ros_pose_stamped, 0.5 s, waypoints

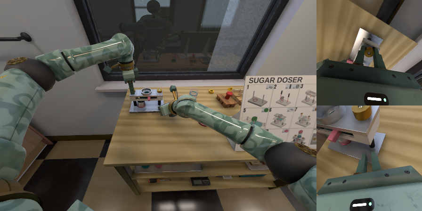R 622 175 31, 44 64 -62, 81 -58 -2, 14. L 598 336 122, 1 -2 -100, 80 60 -1, 25. Base. Camera 208 32 437, 69 28 -67, 37 -93 0
right_pose: {position: {x: 0.6222, y: 0.1750, z: 0.0315}, orientation: {x: -0.804, y: -0.408, z: -0.381, w: 0.207}}
right_gripper: {position: 0.0142}
left_pose: {position: {x: 0.5976, y: 0.3362, z: 0.1223}, orientation: {x: 0.445, y: 0.895, z: -0.006, w: 0.006}}
left_gripper: {position: 0.0248}
base: {forward: 0.0000, left: 0.0000, turn_left: 0.000}

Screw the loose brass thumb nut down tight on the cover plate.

right_pose: {position: {x: 0.6227, y: 0.1743, z: 0.0278}, orientation: {x: -0.805, y: -0.408, z: -0.378, w: 0.206}}
left_pose: {position: {x: 0.5995, y: 0.3329, z: 0.1225}, orientation: {x: 0.831, y: 0.557, z: -0.001, w: 0.014}}
left_gripper: {position: 0.0000}
base: {forward: -0.0001, left: 0.0000, turn_left: 0.000}
